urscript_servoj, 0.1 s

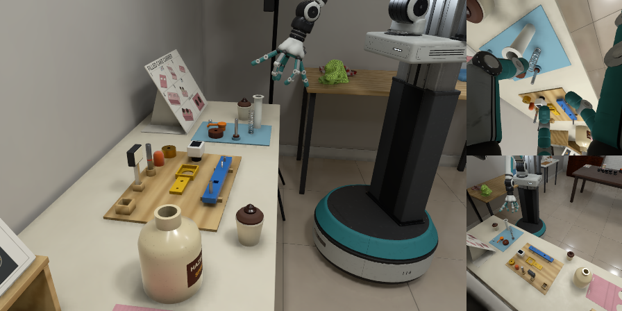R joints -8 27 119 3 12 -71, 605 80 222, 37 6 -93, 20 97 14, 67, tips 0 -45 146, 113 -37 129, 23 32 146, -23 32 146, -113 -37 129. Torso joints 766. Base. Camera 1044 1331 519, -18 -88 -43, -98 20 1
servoj([-0.1391, 0.4770, 2.0684, 0.0441, 0.2128, -1.2437])
rq_move(147)
set_thumb([0.000, -0.045, 0.146])
set_index([0.113, -0.037, 0.129])
set_middle([0.023, 0.032, 0.146])
set_ring([-0.023, 0.032, 0.146])
set_little([-0.113, -0.037, 0.129])
set_torso([0.766])
set_base([0.000, 0.000, 0.0000])

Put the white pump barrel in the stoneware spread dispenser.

servoj([-0.1072, 0.5232, 1.9739, 0.0237, 0.3143, -1.2301])
rq_move(152)
set_thumb([0.000, -0.041, 0.146])
set_index([0.113, -0.036, 0.129])
set_middle([0.022, 0.030, 0.146])
set_ring([-0.022, 0.030, 0.146])
set_little([-0.113, -0.036, 0.129])
